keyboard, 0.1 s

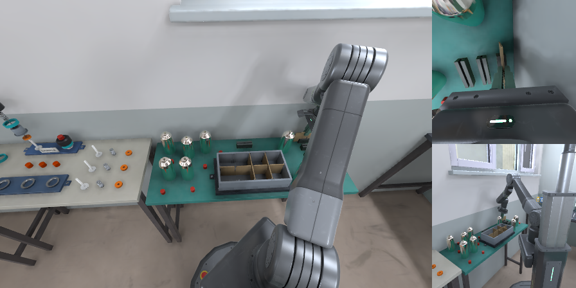R 458 674 663, -1 99 17, -6 -17 98, 3. Base. Camera 745, 0 75 66, 100 0 0

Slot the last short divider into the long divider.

> x3
